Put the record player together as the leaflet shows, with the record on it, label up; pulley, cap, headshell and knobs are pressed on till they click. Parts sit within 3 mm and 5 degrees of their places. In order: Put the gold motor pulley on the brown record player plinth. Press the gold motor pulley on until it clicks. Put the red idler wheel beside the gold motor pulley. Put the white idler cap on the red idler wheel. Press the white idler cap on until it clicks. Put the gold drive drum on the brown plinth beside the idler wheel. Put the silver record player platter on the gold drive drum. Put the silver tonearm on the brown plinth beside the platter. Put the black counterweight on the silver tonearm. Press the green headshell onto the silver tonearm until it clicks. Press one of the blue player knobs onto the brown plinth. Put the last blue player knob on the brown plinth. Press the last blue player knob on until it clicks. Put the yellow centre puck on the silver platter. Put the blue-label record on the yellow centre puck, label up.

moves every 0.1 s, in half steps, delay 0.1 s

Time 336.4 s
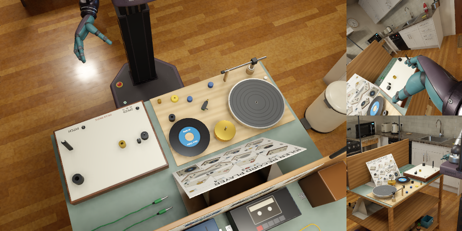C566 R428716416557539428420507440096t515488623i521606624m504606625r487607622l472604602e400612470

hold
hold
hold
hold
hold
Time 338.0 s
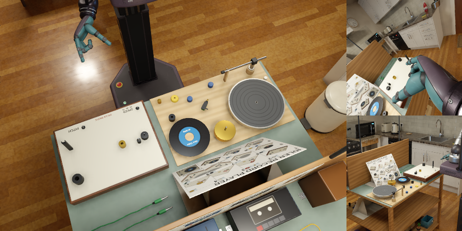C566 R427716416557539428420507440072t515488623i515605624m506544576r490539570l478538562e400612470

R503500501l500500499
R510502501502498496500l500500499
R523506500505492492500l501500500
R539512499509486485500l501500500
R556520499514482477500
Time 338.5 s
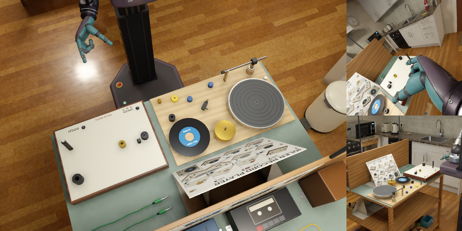C566 R429717416560538430422510438072t515488623i515605624m506544574r490540566l479539559e401612470

R574526502520476471500
R590532508527472467500
R603536519535466465500e521502459
R612542530542462465500e527502453
R615548542551460469500e531502451
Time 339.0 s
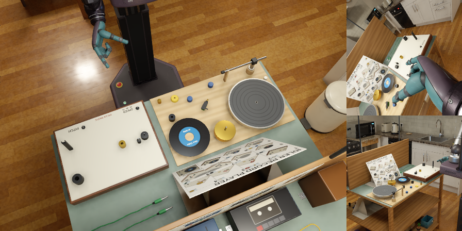C566 R448723418580533450441538429072t515488623i515605624m506544574r490540566l479539560e402613464

R615554556560460472500e535502450
R608558572567460480500
R595564585572460491500
R575566592573462504500
R553570594573464519500e554502443
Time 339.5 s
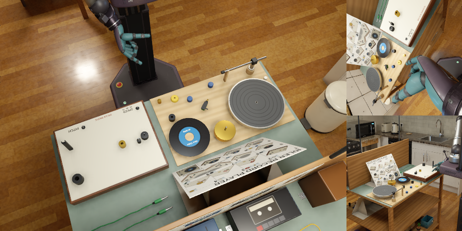C566 R472736433595531491469577444072t515488623i515605624m506544574r490540566l479539560e409615453

R529570590568468534500e560504444
R504570580557472547500e565506446
R483568560545476557500e572506446
R467564534528480565500
R457556503510484569500e582506450
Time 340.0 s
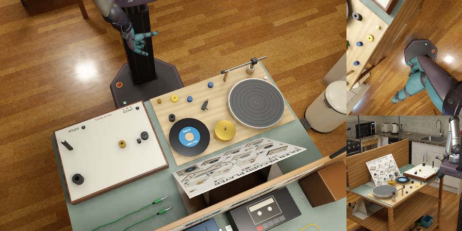C566 R475751451581552528455585474072t515488623i515605624m506544574r490540566l479539560e421616441

R458544470491488569500e587506454
R466530437473492563500e591506458
R482516410456496555500e588506464
R501502394445500543500e588510467
R515494390438504533500e584518469
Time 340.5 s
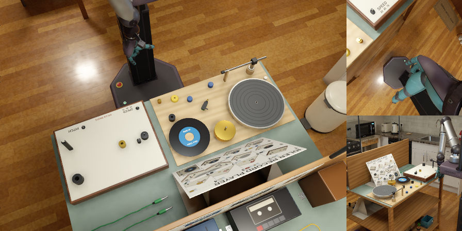C566 R466760441547585523424552462072t515488623i515605624m506544574r490540566l479539560e438617431

R518488400439508526500e582526469
R519484413440510521500e579534468
R520480426442512517500e574536468
R524476436445510510500e572538472
R529472444448508504500e567536480
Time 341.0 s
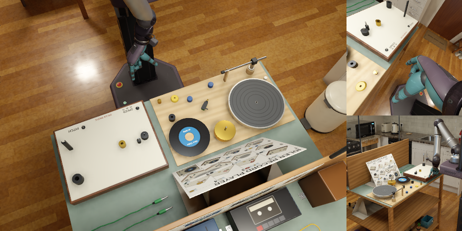C566 R469758420530593481414518452072t515488623i515605624m506544574r490540566l479539560e455622425

R533468454452504499500e563532485
R534468463456502497500e555530487
R532470471462500495500e549526491
R529474478468500494500e541522494
R523478484475500494500e533516496
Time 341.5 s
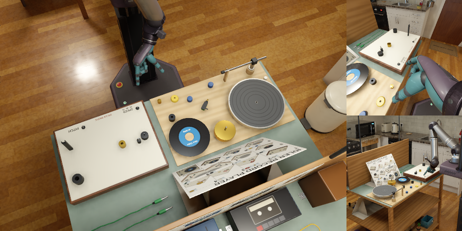C566 R476751409530582452413503450072t515488623i515605624m506544574r490540566l479539560e468629422

R517482490481500495500
R511488495488500496500
hold
R500498500
hold
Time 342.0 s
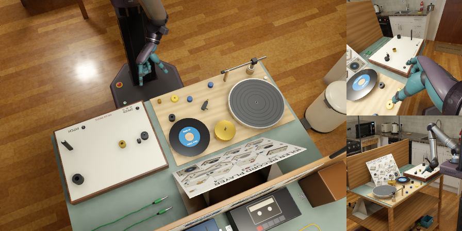C566 R480748407533575443413500450072t515488623i515605624m506544574r490540566l479539560e473631421

hold
hold
hold
R495498503
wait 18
R499504503t500506502i500488502
R499510503t500512502i500482502
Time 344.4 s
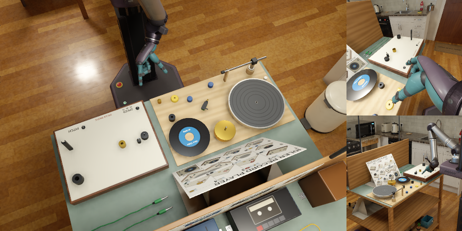C566 R479748407533575443413500450072t515488623i515605624m506544574r490540566l479539560e473631421

R498516501t500511501i500485501
R498518501t500511500i500489500
R498520501t500509499i500489500
R498522501t500510500i500489500
R498526501t500511500i500489500
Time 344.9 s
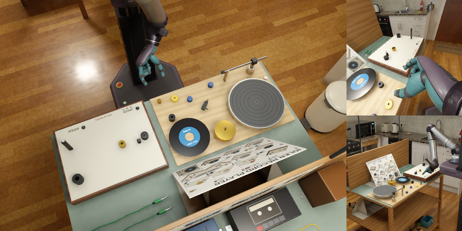C566 R479751407533575443413500450044t515504625i515583626m506544574r490540566l479539560e474635419

R499528503t500511500i500494500
R499530503t500510500i500494500
R499532503t500509500
R497534502t500506499i501489498r500500499l500500499
R497536502t500503500i500499500r499500500l499500500
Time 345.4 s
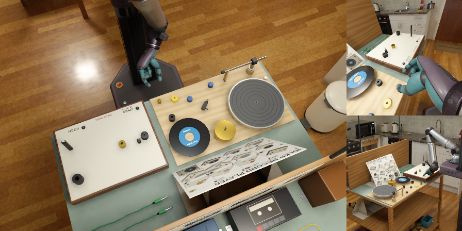C566 R479758407533575443413500450023t515520625i515571626m506544574r490540566l479539560e475642416

R498536501t500507498i500493498r500500499l500500499
R498534501t499501500i499504500r500500501l500500501
R498534501
R498532501t500498501
R498530501i500502501
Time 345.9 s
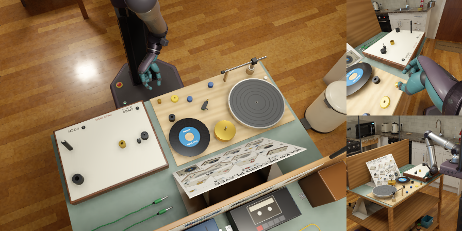C566 R479765407533575443413500450016t515525624i515568625m506544574r490540566l479539560e477651414

R498528504
R498526501
R499526503
R498522501
R499520503
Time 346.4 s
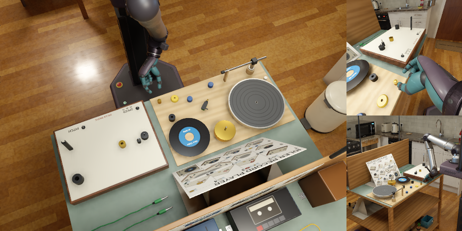C566 R479772407533575443413500450018t515524624i515570626m506544574r490540567l479539560e478658413

R498518501
R498516501
R498510501
hold
hold
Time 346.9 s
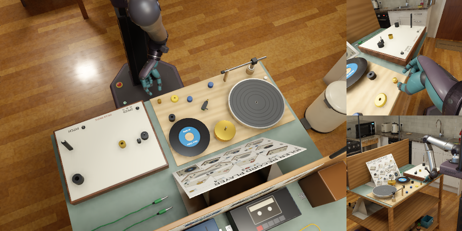C566 R479776407533575443413500450018t515524624i515570626m506544574r490540567l479539560e478662412

hold
R505510490
R511522477
R515530472
R514532473
R512530478
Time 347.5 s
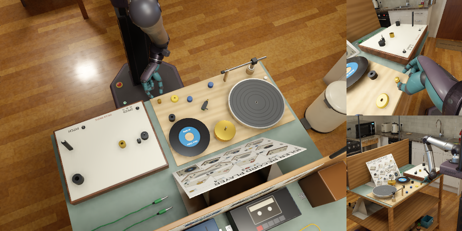C566 R481779404533575443413500450018t515524624i515570626m506544574r490540567l479539560e479664412

R509528480
R505518490
R501510494
hold
hold
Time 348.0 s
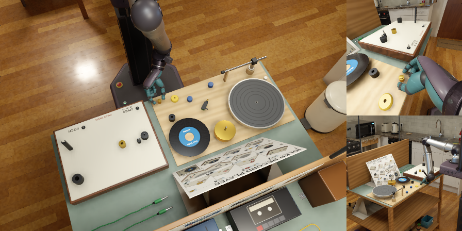C566 R483784400533575443413500450018t515524624i515570626m506544574r490540567l479539560e480667412

R498498501
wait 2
Rt500506500i500494500
hold
Rt500505500i500494500
Rt500504500i500494500
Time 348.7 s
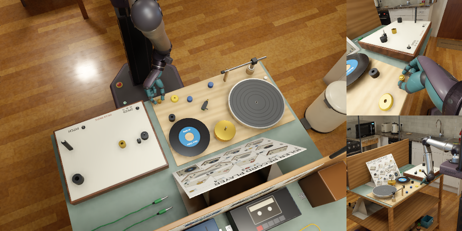C566 R483784400533575443413500450011t515529624i515565626m506544574r490540567l479539560e480667412

Rt500504500i500494500
Rt500505500i501493500
Rt500503499i501496499r500500499l500500499
Rt501508497i502491496m500500499r500500498l500500498
Rt501513495i502486494m500500497r500500497l501500497
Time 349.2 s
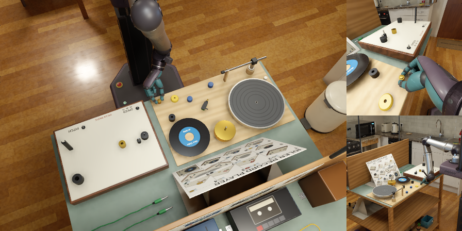C566 R483784400533575443413500450006t515531625i516560626m506544574r490540566l478539560e480667412

Rt501515495i502486495r500500497
Rm500500497r500500497l501501497
Rm500500497r500500497
Rt501510497i501491497m500500497r500500497l501500498
Rt501506499i500494499m500500497r500500497l500500498
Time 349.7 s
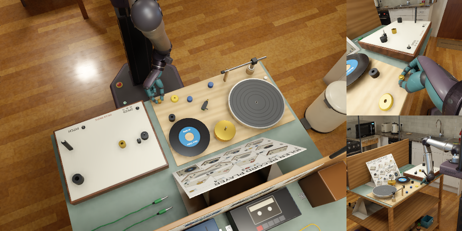C566 R483784400533575443413500450005t515532624i516559625m506544569r490540561l479540555e480667412

Rm500500497l500500498
Ri501493498m500500497r500501498
Rl500501499
R497488499
R498468497498500501500i501494498r499502499
